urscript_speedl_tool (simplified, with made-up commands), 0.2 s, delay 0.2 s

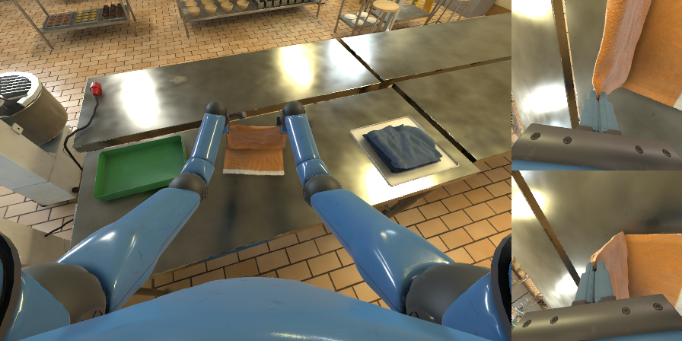R 126 690 678, -3 86 51, 0 51 -86, 5. L -136 690 681, 0 86 51, -1 51 -86, 5. Base. Head 0 57. Camera 855, 0 84 54, 100 0 0

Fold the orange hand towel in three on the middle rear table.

right: speedl(in_tool([-0.006, 0.045, 0.021, 0.06, 0.02, 0.04]), a=5)
right: rq_move(255)
left: speedl(in_tool([-0.005, 0.034, 0.026, 0.10, 0.00, 0.01]), a=5)
left: rq_move(255)
set_base([0.000, 0.000, 0.00])
set_head([0.00, 0.00])
